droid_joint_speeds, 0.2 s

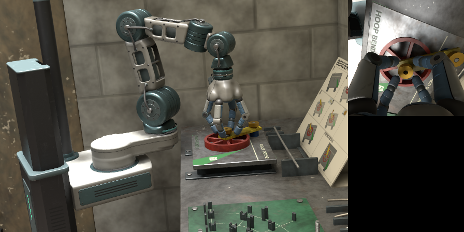R joints 6 44 -20 130 -1 70 2, 370 -192 99, 0 0 -100, 61 -79 0, 48, tips 0 -33 157, 34 0 157, 0 33 157, -33 0 157. Torso joints 516. Base. Camera -379 -1489 572, 39 88 -27, 90 -43 -9

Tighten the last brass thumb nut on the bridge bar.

[0.29, -0.47, -0.14, 0.11, 0.03, 0.02, -1.94, 0.70, 0.000, 0.000, 0.000, 0.000, 0.000, 0.000, 0.000, 0.000, 0.000, 0.000, 0.000, 0.000, 0.000, 0.000, 0.000, 0.00]
